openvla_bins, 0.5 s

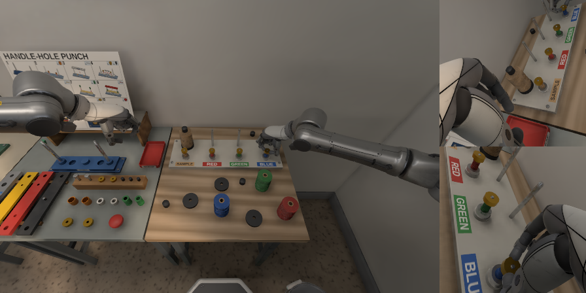R 198 20 772, 0 67 74, -76 -48 44, 8, tips 17 32 122, 19 65 123, 7 48 68, -11 46 61. L -299 -25 592, 0 67 74, -71 53 -47, 12, tips 16 -31 122, 18 -71 123, 7 -47 80, -11 -43 71. Base. Head 0 48. Camera 648, 0 -67 -75

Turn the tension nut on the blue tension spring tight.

128 128 128 129 149 151 0 128 128 128 128 128 128 128 128 128 128 128 128 128 128 128 128 128 128 31 128 128 128 128 128 128 128 128 128 128 128 128 128 128 128 128 128
